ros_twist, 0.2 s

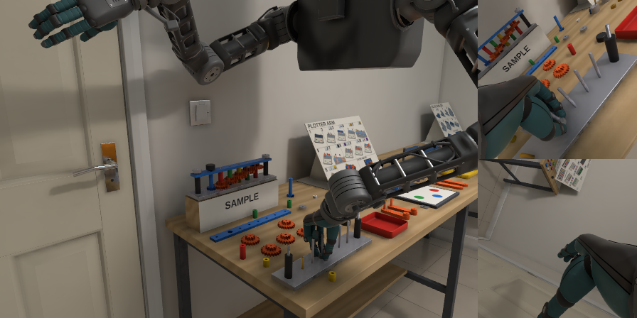R 744 -135 534, 53 -72 -44, 75 64 -15, 96, tips 15 -12 123, 21 106 124, 4 106 125, -13 107 122. L 287 130 28, 0 0 -100, 33 94 0, 9, tips 15 -34 124, 24 -57 126, 6 -58 125, -10 -42 59. Base. Camera 923 579 451, -62 -75 -23, -77 64 -2

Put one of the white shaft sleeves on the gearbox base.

right_twist: {linear: {x: 0.000, y: 0.000, z: 0.000}, angular: {x: 0.00, y: 0.00, z: 0.00}}
right_gripper: {position: 0.096}
right_thumb: {thumb_x: 0.000, thumb_y: 0.000, thumb_z: 0.000}
right_index: {index_x: 0.000, index_y: 0.000, index_z: 0.000}
right_middle: {middle_x: 0.000, middle_y: 0.000, middle_z: 0.000}
right_ring: {ring_x: 0.000, ring_y: 0.000, ring_z: 0.000}
left_twist: {linear: {x: 0.000, y: 0.000, z: 0.000}, angular: {x: 0.00, y: 0.00, z: 0.00}}
left_gripper: {position: 0.000}
left_thumb: {thumb_x: 0.000, thumb_y: 0.007, thumb_z: 0.001}
left_index: {index_x: 0.002, index_y: -0.006, index_z: 0.004}
left_middle: {middle_x: 0.000, middle_y: 0.000, middle_z: 0.000}
left_ring: {ring_x: 0.000, ring_y: -0.004, ring_z: 0.007}
cmd_vel: {linear: {x: 0.000, y: 0.000}, angular: {z: 0.00}}
